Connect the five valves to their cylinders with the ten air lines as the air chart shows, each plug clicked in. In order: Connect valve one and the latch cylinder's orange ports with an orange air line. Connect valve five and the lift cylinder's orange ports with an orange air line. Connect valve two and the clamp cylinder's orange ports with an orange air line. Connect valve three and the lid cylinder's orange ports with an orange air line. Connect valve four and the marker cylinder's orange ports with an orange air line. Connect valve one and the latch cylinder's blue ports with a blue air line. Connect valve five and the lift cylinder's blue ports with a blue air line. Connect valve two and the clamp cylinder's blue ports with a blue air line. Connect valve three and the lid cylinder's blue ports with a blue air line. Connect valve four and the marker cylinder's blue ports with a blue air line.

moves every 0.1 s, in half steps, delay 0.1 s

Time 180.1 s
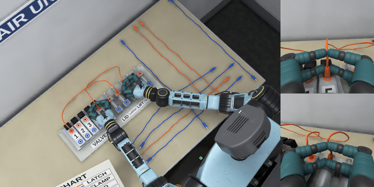C572 R459907396412521543545504589000t519495610i519506610m481503605r481494607e581882359 L426906371443517580582500558000t519507608i519493608m481490608r481510608e502881267

L501526502
hold
hold
hold
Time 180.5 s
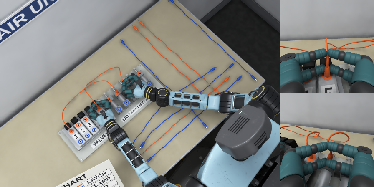C572 R459907396412521543545504589000t519495610i519506610m481504605r481493608e581882359 L425908372443517580582500558000t519507608i519493608m481490608r481510608e501880268

L503510498
hold
hold
hold
Ri500488490m500495497r500507494
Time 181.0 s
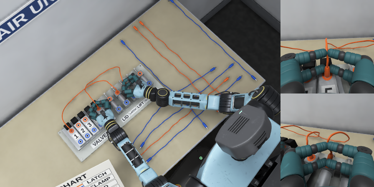C572 R459907397412521543545504589000t519495610i519506610m481504605r481493608e581882360 L425908372443517580582500558000t519507608i519493608m481490608r481510608e501881268

hold
Ri500488491 L503508498t500488489i500518483r500482483
L505504497t500492493i500513489m500513489r500487489
L506502494t500501498i500501497m500503497r500497497
Ri500487489 L508500491t500507501i500494501m500496501r500504501
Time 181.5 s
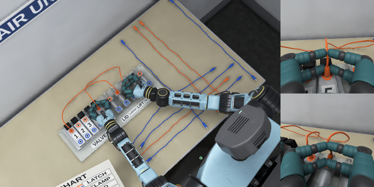C572 R459907397412521543545504589000t519495610i519506610m481504605r481493608e581882360 L426908372443517580582500558000t519507608i519493608m481490609r481510608e501881268

Rt500510492i500485488m500493495r500510492 L513496483t500507501i500492501m500496500r500504501
Rt500511490i500484485m500491493r500511490 L523490468t500507502i500492502m500497500r500504501
Rt500512489i500482483m500490492r500513488 L531482457t500503501i500496501
Rt500513488i500481481m500488490r500514486 L535478452t500501500i500499500r500501500
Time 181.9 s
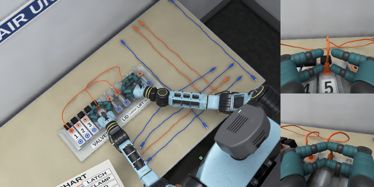C572 R459907397412522543545504589000t519495610i519506610m481504605r481494608e581882360 L428907369443518580582500558014t519515609i519485609m481485609r481515609e503882265

Rt500513489i500482483m500489492r500513488 L534480455t500499500
Rt500510492i500485487m500493495r500510492 L523486468i500501500
Rt500510491r500510491
Rt500511491i500484486m500492494
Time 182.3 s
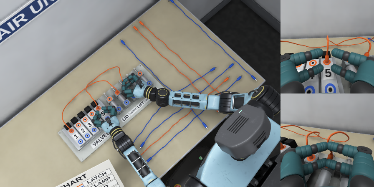C572 R459907397412521543545504589000t519495610i519506610m481503605r481494608e581882360 L433905362443517580581500558013t519515609i519485609m481485609r481515609e509885257

Rr500511490
hold
Rt500512489i500482483m500490492r500513488
Rt500513488i500481481m500489490r500514486
